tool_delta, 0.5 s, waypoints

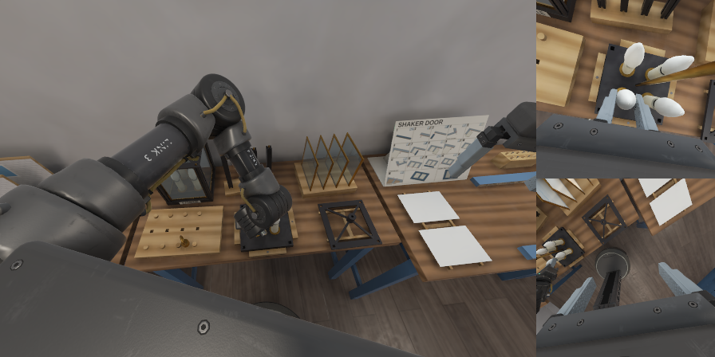R 392 268 215, 0 100 0, 97 0 -25, 110. L -45 640 314, -4 90 43, 100 -1 10, 30. Base. Head 14 52. Camera 774, 0 79 62, 100 0 0

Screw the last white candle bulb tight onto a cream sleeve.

R500499500 L500498501465499574495 B500500500
